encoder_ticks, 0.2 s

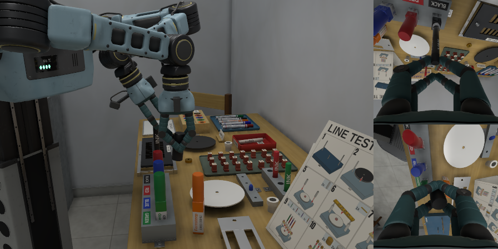R joints 98 10 -106 81 -79 77 -144, 481 13 214, 0 0 -100, 84 54 0, 0, tips 19 0 127, 19 6 132, -19 5 132, -19 -1 127. L joints 101 28 -109 135 72 -100 61, 353 134 225, 36 36 -86, -71 71 0, 9, tips 19 12 130, 19 -14 130, -19 -5 128, -19 5 128. Torso joints 776. Base. Camera 865 -627 487, -47 84 -29, 88 48 -2
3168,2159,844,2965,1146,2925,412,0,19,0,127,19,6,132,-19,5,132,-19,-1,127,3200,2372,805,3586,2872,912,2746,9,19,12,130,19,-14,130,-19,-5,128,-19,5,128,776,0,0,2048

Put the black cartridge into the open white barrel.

3168,2159,844,2965,1146,2925,412,0,18,31,99,19,-42,72,-19,-43,71,-19,40,79,3187,2371,787,3582,2849,921,2750,0,19,-1,124,19,10,118,-19,9,120,-19,-9,120,776,0,0,2048
